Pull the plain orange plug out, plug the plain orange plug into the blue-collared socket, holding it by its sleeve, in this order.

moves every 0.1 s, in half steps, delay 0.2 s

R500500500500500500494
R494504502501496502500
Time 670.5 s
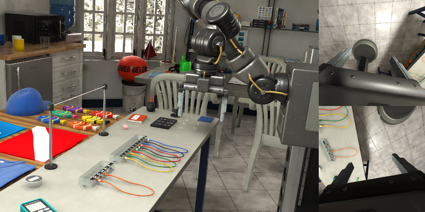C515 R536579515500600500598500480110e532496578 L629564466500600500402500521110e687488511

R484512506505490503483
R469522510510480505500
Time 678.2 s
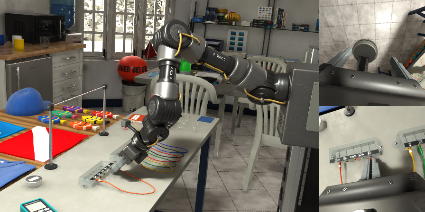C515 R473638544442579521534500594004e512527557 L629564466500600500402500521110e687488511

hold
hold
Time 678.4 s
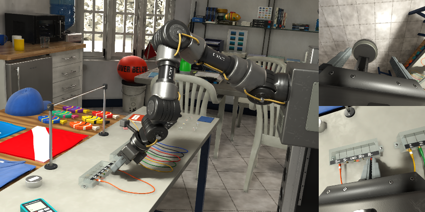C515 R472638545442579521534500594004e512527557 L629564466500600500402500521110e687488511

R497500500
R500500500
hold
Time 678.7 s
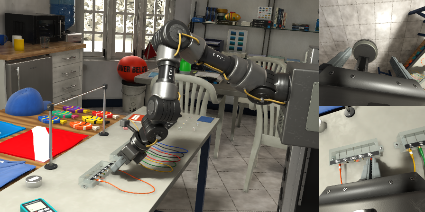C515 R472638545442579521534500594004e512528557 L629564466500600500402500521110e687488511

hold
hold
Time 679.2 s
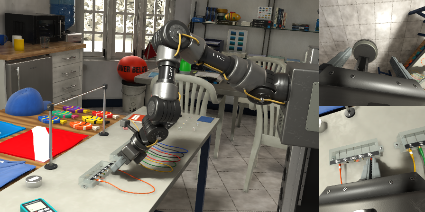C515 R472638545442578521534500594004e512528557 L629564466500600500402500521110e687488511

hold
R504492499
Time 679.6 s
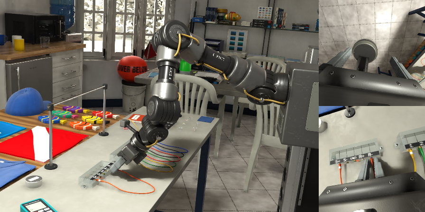C515 R472638545442578521534500594015e512528557 L629564466500600500402500521110e687488511

R532436488500500500540
R544420484500500500540
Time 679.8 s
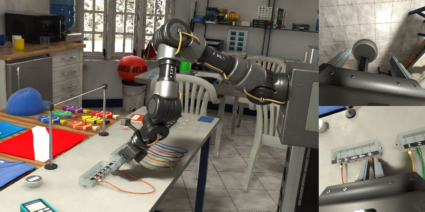C515 R473635544442578521534500594021e513526557 L629564466500600500402500521110e687488511

R551416483500500500540
R547428484500500500540
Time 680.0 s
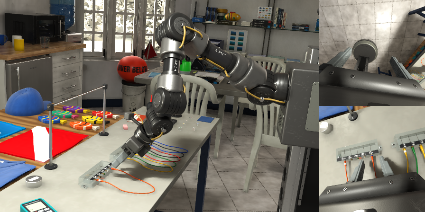C515 R476629543442579521534500594050e515522558 L629564466500600500402500521110e687488511

R536446487500500500538e522464507
R522468492e508488509
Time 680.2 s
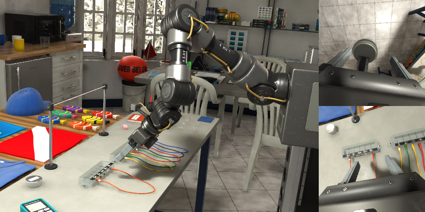C515 R481621541441579520533501594079e519515558 L629564466500600500402500521110e687488511

R510486497e499498508
Re500502503
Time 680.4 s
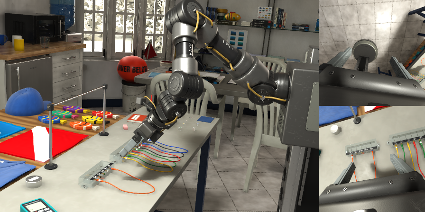C515 R484616540441578520533501594108e522511558 L629564466500600500402500521110e687488511

hold
hold
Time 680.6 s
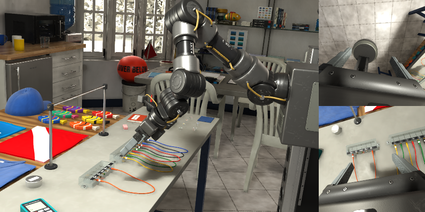C515 R485615540441578520533500594110e522510560 L629564466500600500402500521110e687488511

hold
R500500500
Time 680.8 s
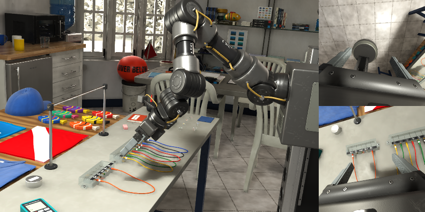C515 R485615540442579520533500594110e522510560 L629564466500600500402500521110e687488511

hold
hold
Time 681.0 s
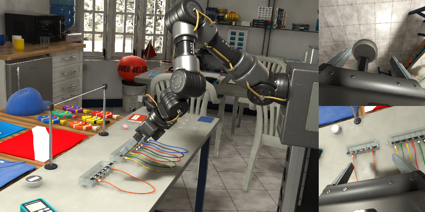C515 R485615540442578520534500594110e522510560 L629564466500600500402500521110e687488511

hold
hold
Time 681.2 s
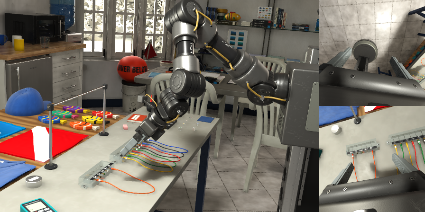C515 R485615540442579520533500594110e522510560 L629564466500600500402500521110e687488511

hold
hold
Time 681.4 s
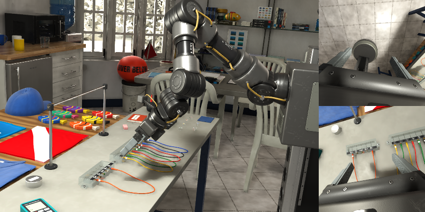C515 R485615540442579520533500594110e522510560 L629564466500600500402500521110e687488511

hold
hold
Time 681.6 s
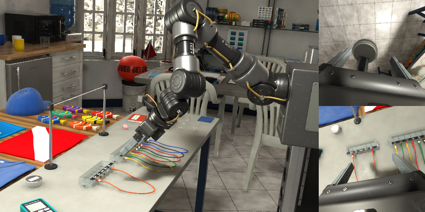C515 R485615540442579520533500594110e522510560 L629564466500600500402500521110e687488511

done
